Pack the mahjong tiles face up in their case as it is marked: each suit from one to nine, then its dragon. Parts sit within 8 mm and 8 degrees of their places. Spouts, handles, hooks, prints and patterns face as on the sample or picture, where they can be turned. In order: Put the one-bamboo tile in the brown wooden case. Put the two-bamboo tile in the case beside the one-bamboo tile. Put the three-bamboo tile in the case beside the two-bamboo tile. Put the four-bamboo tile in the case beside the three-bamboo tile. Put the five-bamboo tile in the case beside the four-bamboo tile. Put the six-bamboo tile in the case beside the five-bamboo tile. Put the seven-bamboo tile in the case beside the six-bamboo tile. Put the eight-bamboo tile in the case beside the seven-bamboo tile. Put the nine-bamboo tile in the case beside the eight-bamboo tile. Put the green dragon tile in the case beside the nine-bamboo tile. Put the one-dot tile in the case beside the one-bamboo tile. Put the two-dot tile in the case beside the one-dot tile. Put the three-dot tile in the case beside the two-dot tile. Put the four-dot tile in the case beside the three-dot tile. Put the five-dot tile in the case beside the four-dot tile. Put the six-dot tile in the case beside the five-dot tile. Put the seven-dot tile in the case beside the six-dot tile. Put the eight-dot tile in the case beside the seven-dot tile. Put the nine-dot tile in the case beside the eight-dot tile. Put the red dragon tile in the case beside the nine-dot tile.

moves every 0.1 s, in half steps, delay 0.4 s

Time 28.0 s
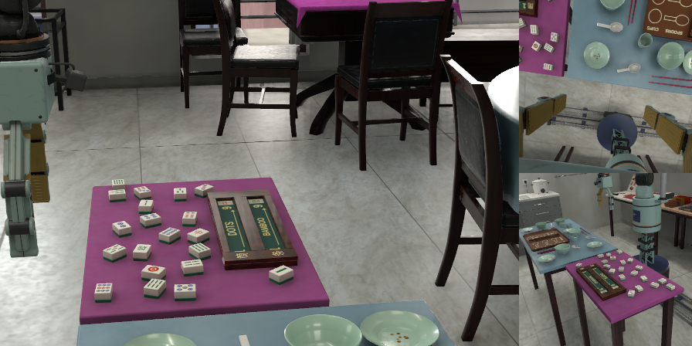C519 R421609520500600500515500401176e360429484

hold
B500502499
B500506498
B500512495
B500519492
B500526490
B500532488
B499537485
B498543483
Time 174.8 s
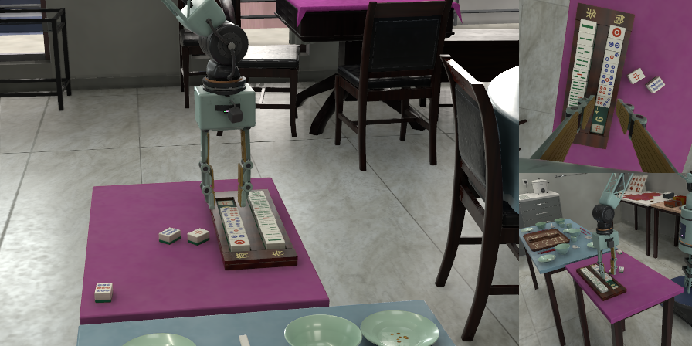C519 R480661682500600500403500477055e401493654

R427510447498448503500
R445518460500456504500
R463520476497468505500
R484514488497484505500
R495506497498494503500
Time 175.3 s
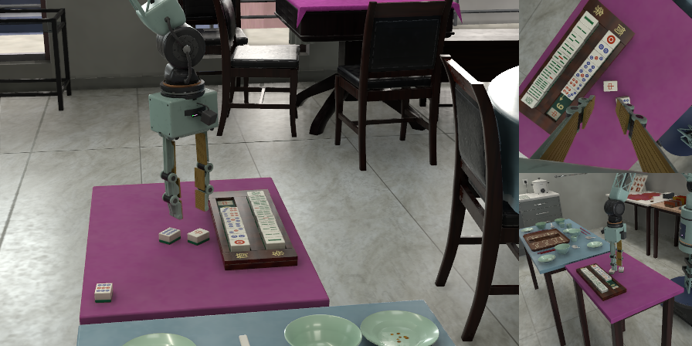C519 R460660668502600500427502432055e394478647

hold
R500502500
hold
hold
R500510500
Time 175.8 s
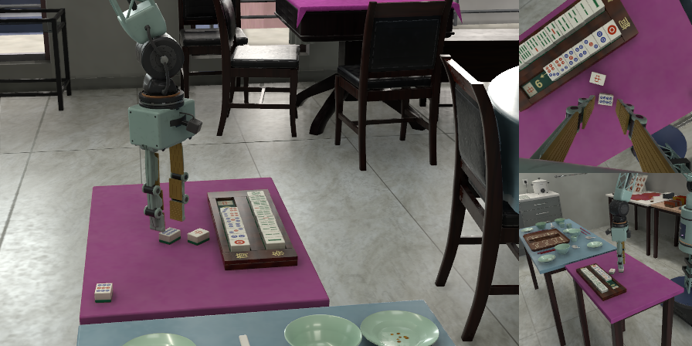C519 R451663662501600500446501416055e394477644

R500522500
R500526500
R500520500500500500460
R502512501500500500460
R502506501500500500460
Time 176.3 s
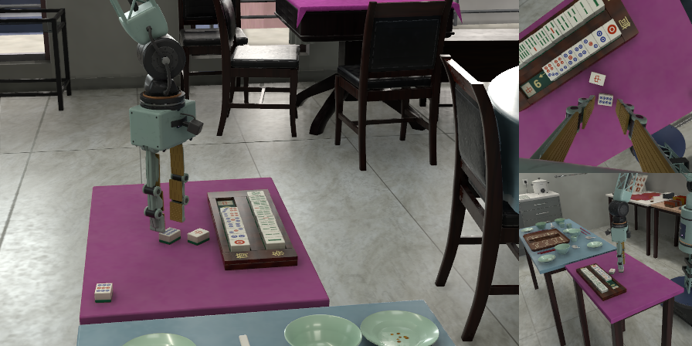C519 R451664662500600500446500416055e394478644

R500500500501500498460
R500500500501500498460
hold
hold
R498488499
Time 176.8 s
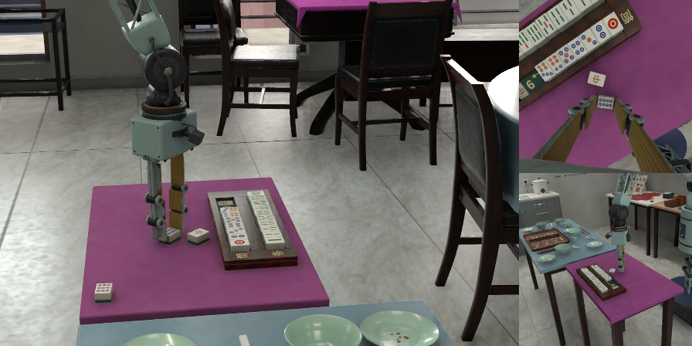C519 R451669662499600500446499416040e397481645

R500474500
R502458504500504500500
R510454511499510502500
R525458524499524502500
R544468543499540502500
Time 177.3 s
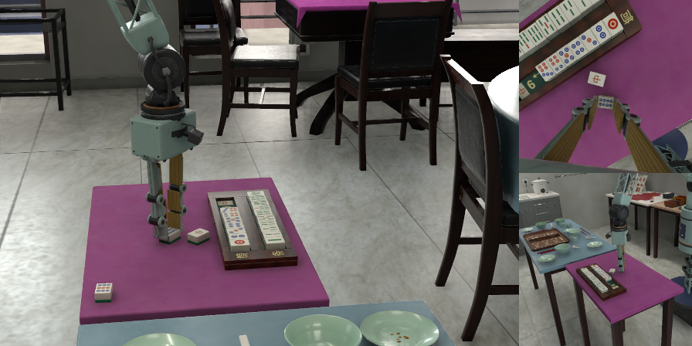C519 R451668662500600500446500416037e396480645

R559484561499548502500
R573498574500552500500
R579504578502554497500
R578502577503554495500
R569502572501552494500
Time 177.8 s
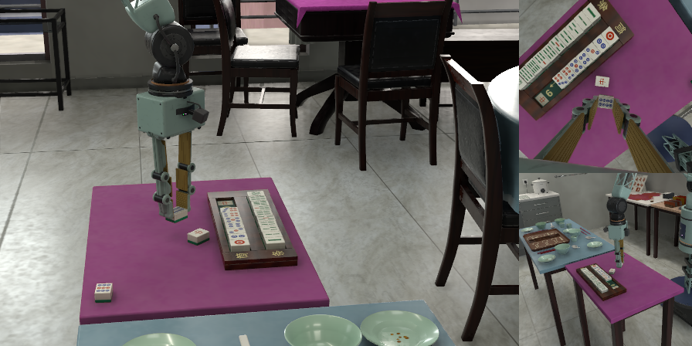C519 R456658667500600500432500426037e393476646

R559504561501548494500
R541508541503534495500
R522508522502520497500
R509506508502510497500
R502504501
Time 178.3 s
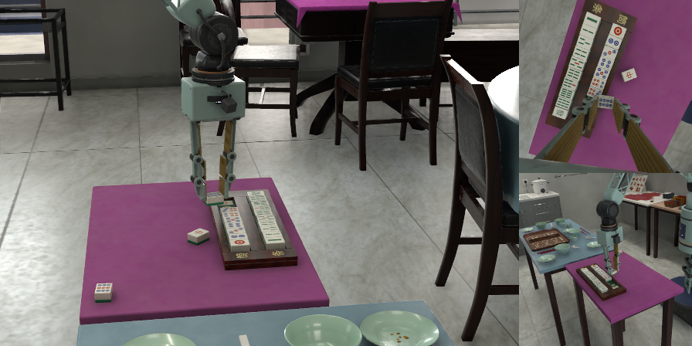C519 R476657686498600499405498468037e398490657

hold
hold
R500502500
hold
hold
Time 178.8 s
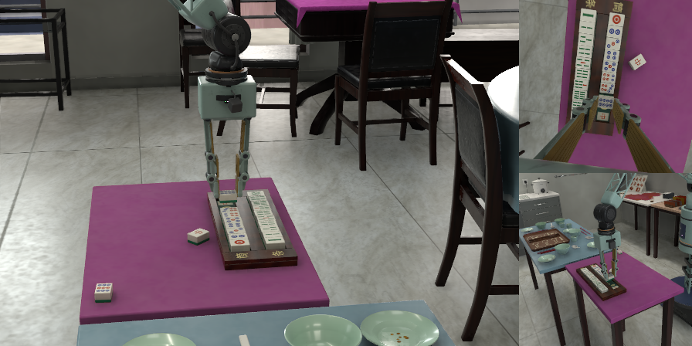C519 R482659692500600499401500486037e400495660

hold
R500508500
R501518498
R501524498
R501522498
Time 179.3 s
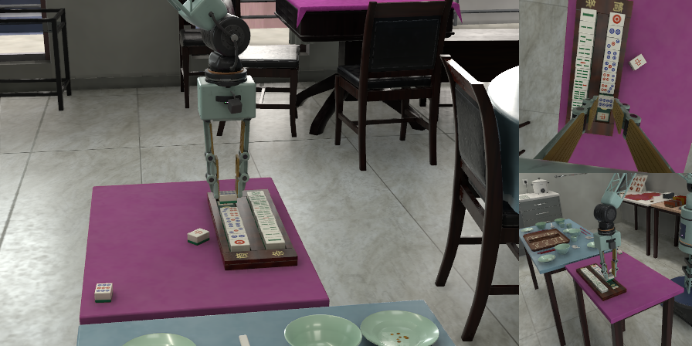C519 R482659692500600500401500486037e400495660

R501518498501500498500
R501514498
R499510497
hold
R500502500
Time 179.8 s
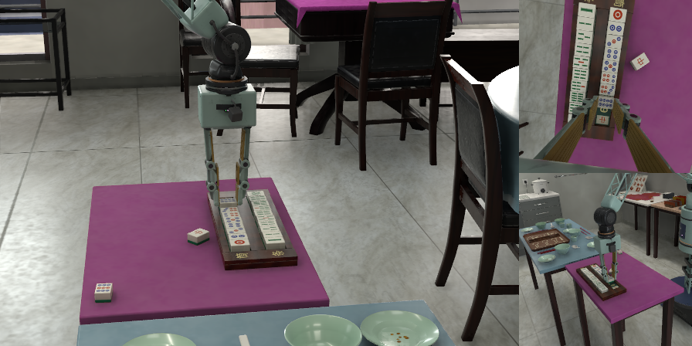C519 R482664692500600499401500486037e402498660

hold
hold
hold
R500500500500500500517
hold
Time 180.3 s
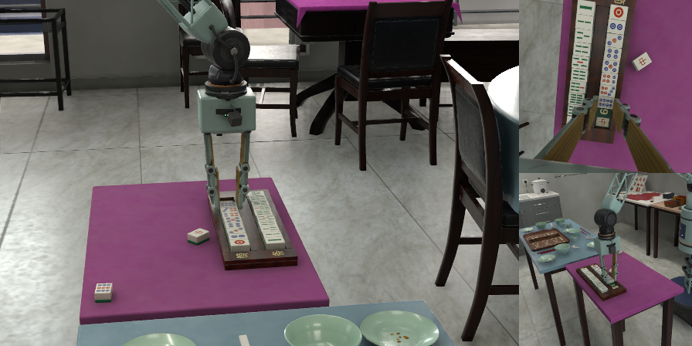C519 R482665692500600500401500486037e402499660

hold
hold
hold
R500492500
R498484499500498500500
R495476492500494500500
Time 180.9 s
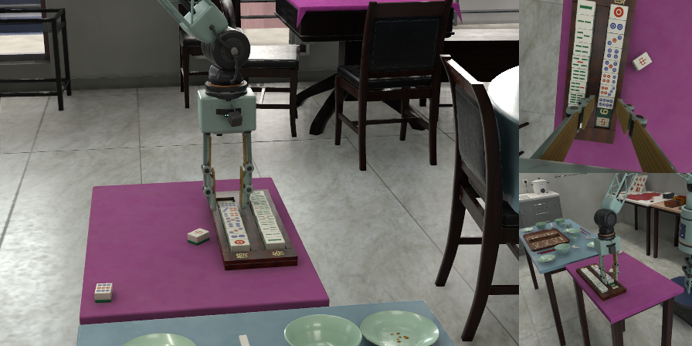C519 R482666692500600500401500486055e402500660

R491474483500490500500
R479478464500480500500
R467488446500472500500
R459496429499466502500
R455498419499464502500
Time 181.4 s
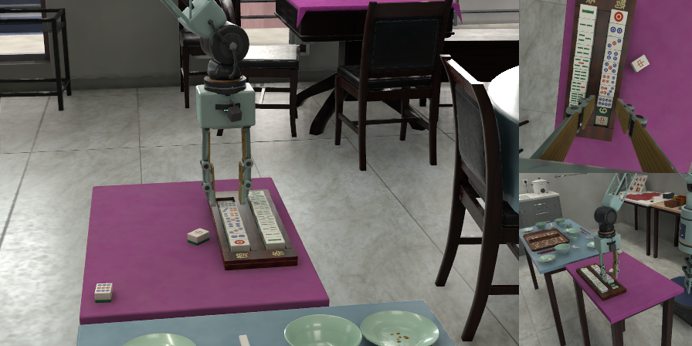C519 R481662691500600500401500483055e401497659

R453500416501464503500
R449500414498464503500
R451500415498464503500
R450498416498464503500
R451498415498464503500
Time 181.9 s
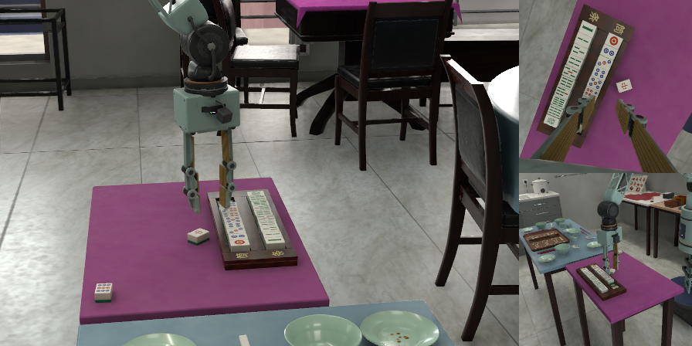C519 R471660674501600500410501456055e398486651

R451500415496464502500
R451502415496464502500
R453500416498464503500
R453500416498464503500
R450500416498464503500
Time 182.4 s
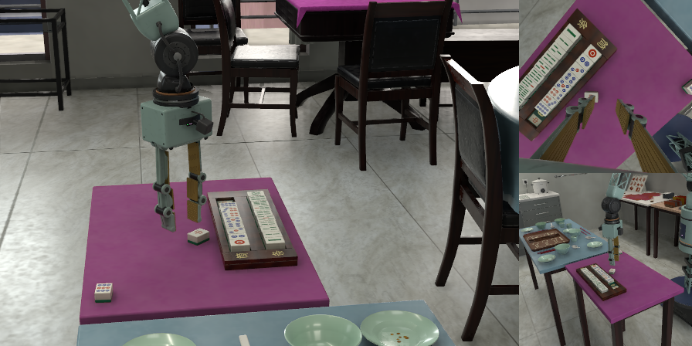C519 R458660651501600501431501428055e395476637

R450498416497466501500
R451500415497466501500
R451500415498464503500
R451500417498464503500
R454502421496464502500
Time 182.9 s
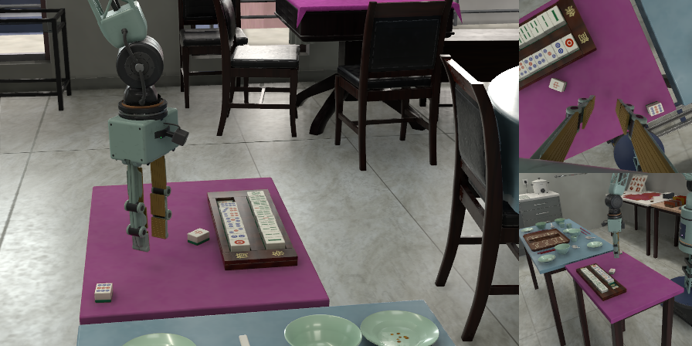C519 R445660628501600501459501409055e393470622

R455506424496466502500
R464514439496470502500
R475520457499476502500
R487518478499486502500
R496512491496494502500
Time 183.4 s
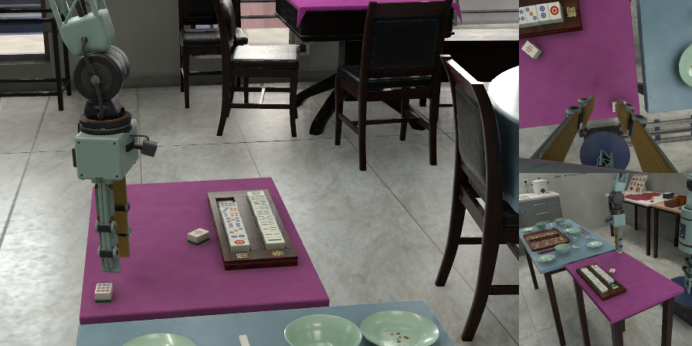C519 R432660606501600501491501400055e390465607

hold
hold
hold
R500500500500500500500
hold
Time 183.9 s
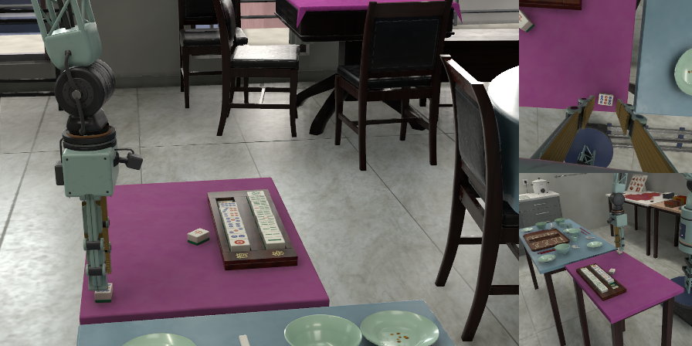C519 R427664598500600500507500400055e391466599

hold
R500510500
R500522500
R502526501
R502520501500500500460
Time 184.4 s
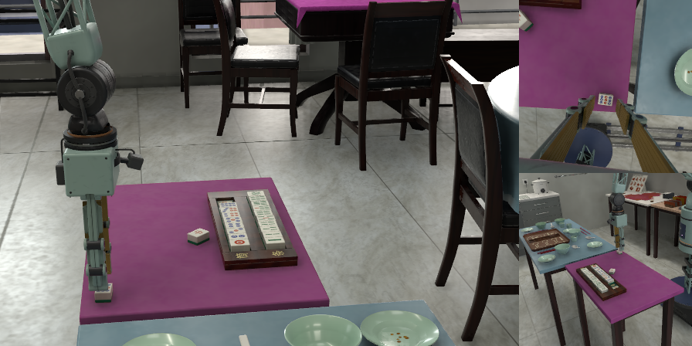C519 R427664598500600500507500400055e391466600

R500512500500500500460
R500506500500500500460
hold
R500500500501500498460
R498500499501500498490
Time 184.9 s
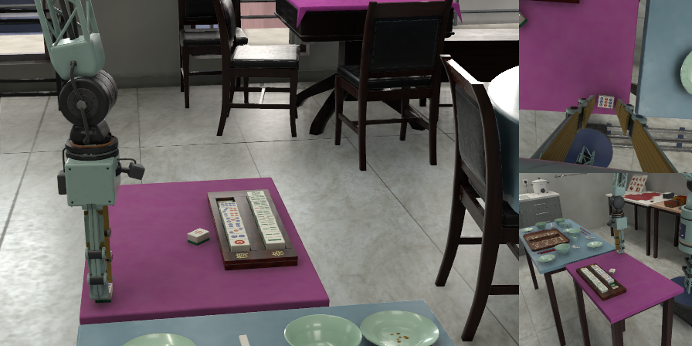C519 R427668598499600500507500400055e394470600

R498500499500500500490
R500500500500500500490
hold
hold
hold
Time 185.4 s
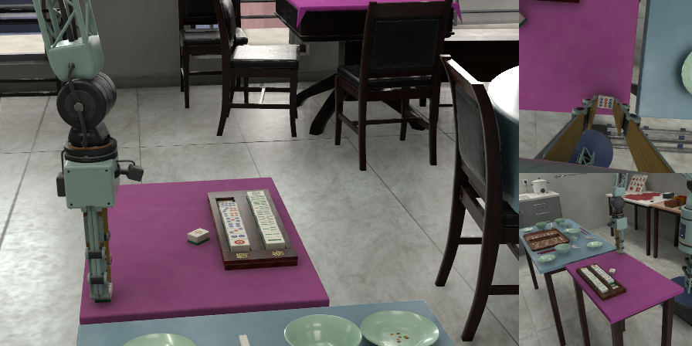C519 R427669598500600500507500400037e395471599

hold
R500488500
R502476501
R502460504500504500500
R507454511499508502500
R517456534499518502500
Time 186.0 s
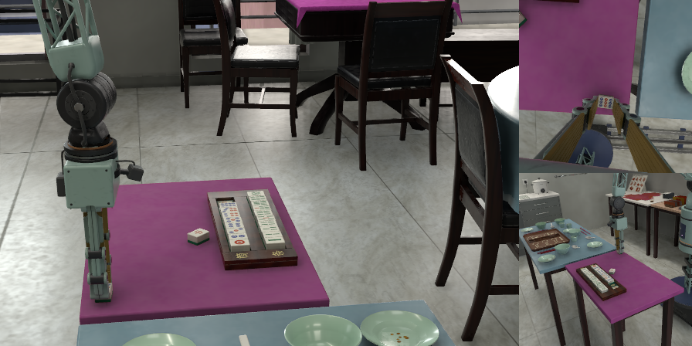C519 R427669598500600500507500400037e395471599

R530468555499528502500
R540484577500534500500
R548494591500536500500
R551502598501538498500
R553502599503538499500
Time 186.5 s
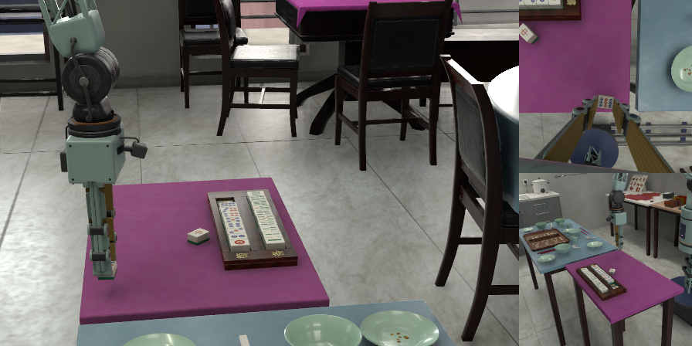C519 R430658603500600500496500400037e389463602

R551500598504538498500
R551502598504540498500
R550500600504540498500
R553500599502538497500
R553502599502538497500
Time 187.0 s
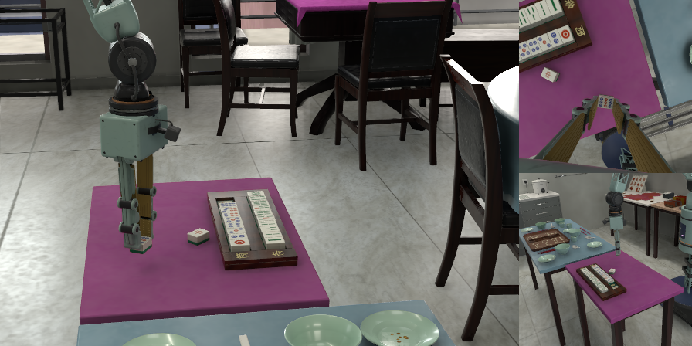C519 R443657627499600498463498407037e390466620

R553502599504538498500
R551500598505538496500
R553502599505538496500
R553500599502538497500
R553502599502540497500
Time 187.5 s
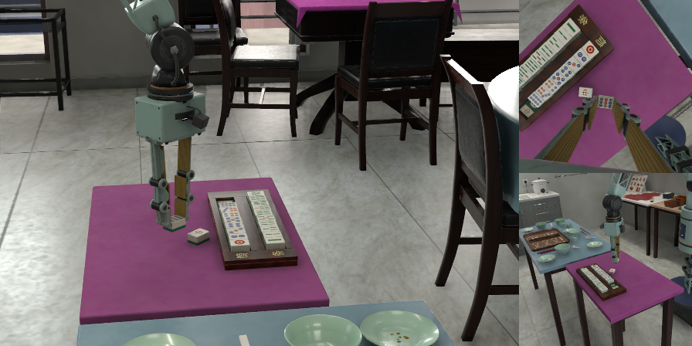C519 R456657654498600498432497427037e393474637

R551502598502540497500
R552502596503538495500
R546502586504536498500
R540502573504534498500
R528508547505524496500
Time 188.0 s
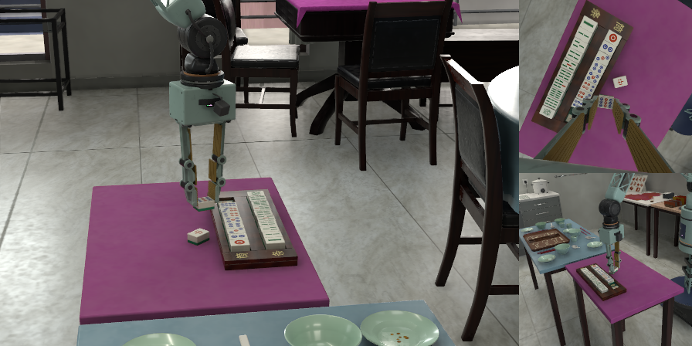C519 R470657680498600498410498457037e396484652

R515508525503514495500
R504506509502506497500
R502504501
hold
hold
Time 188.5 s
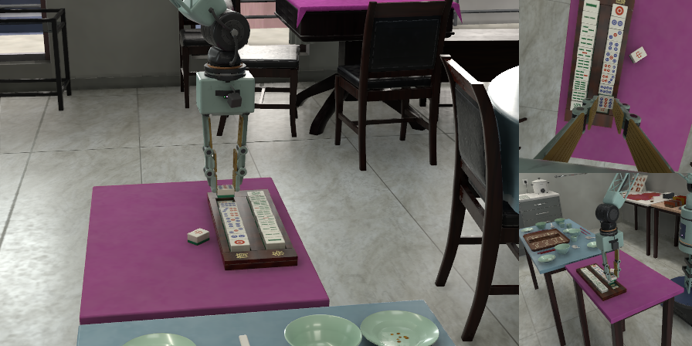C519 R480658699499600499401499484037e399496663

hold
hold
R500510500
R500518500
R501524498
R499522497
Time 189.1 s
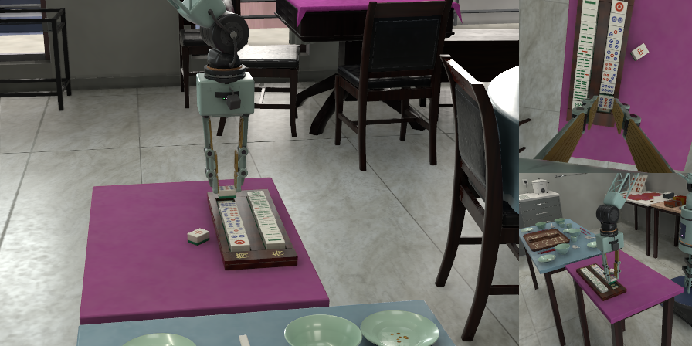C519 R481658699500600500401500485037e399497664

R499520497
R499516497
R501510498
R501506498
hold
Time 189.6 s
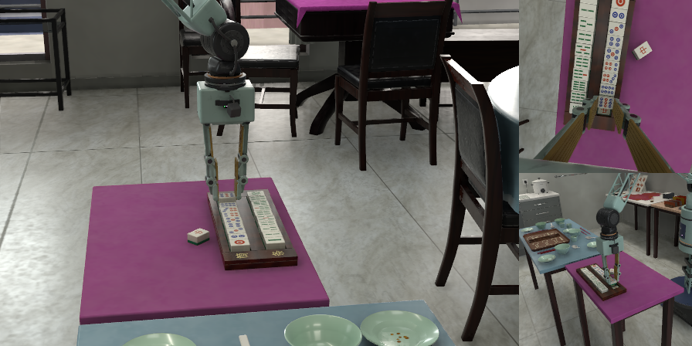C519 R481663699500600500401500485037e400499664

hold
hold
R500500500500500500510
R500500500500500500509
hold
hold
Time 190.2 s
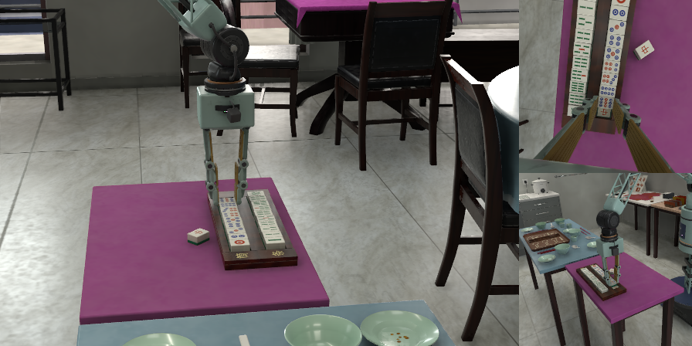C519 R481665699500600500401500485037e401501664

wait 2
R500496500
R500488500
R498480496500498500500
R496474488500492500500
R489476468500480500496
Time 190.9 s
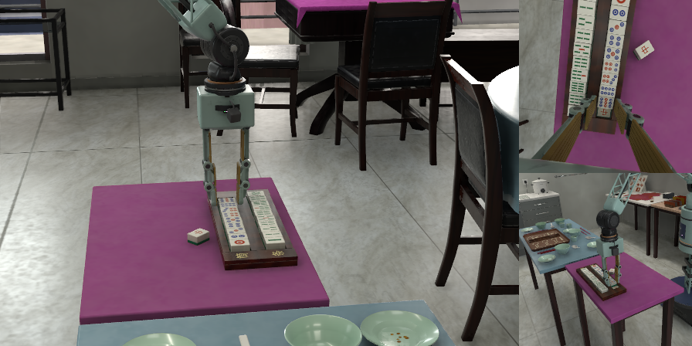C519 R481665699500600500401500485047e401501664

R481482442500466500500
R472492418500456500500
R468498402501452503500
R465500395499450502500
R465504395499450502500
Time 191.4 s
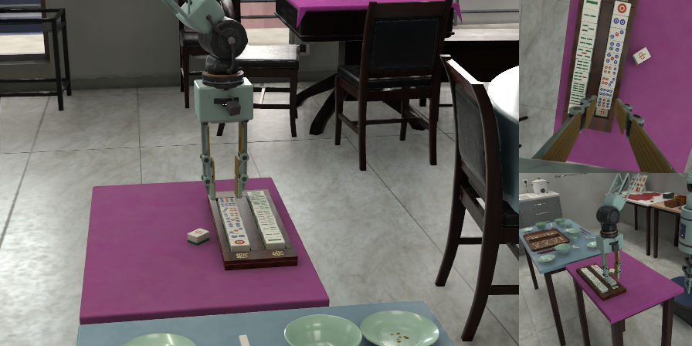C519 R480661696501600500402500478045e399496662

R467508411498454503500
R476516432498462503500
R486520457496474502500
R493516480496486502500
R499510495
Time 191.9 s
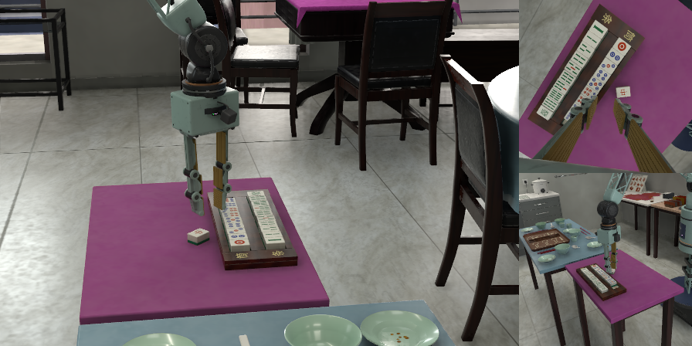C519 R471660670501600501421502438043e398484647

hold
hold
hold
hold
hold
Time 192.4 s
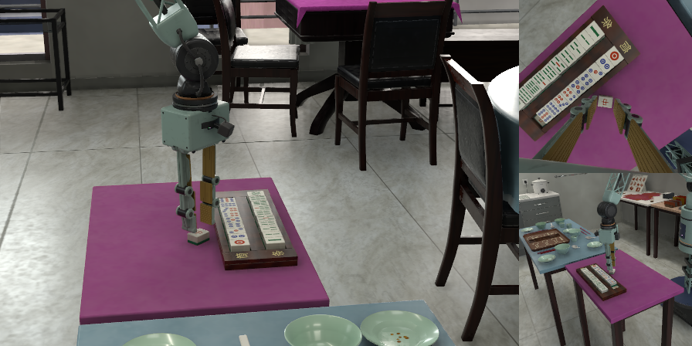C519 R467664660500600501436500423043e400484641

R500510500
R502522501
R502526501
R500522500501500498460
R498512499501500498460
R500506500500500500460
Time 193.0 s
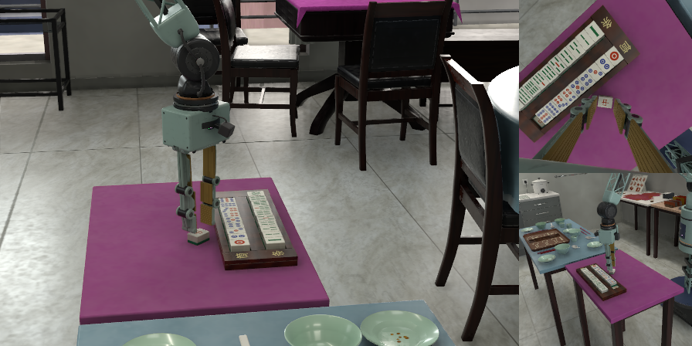C519 R467664660500600500436500423043e400485642

R500502500500500500490
R500502500500500500490
R500502500500500500490
hold
hold
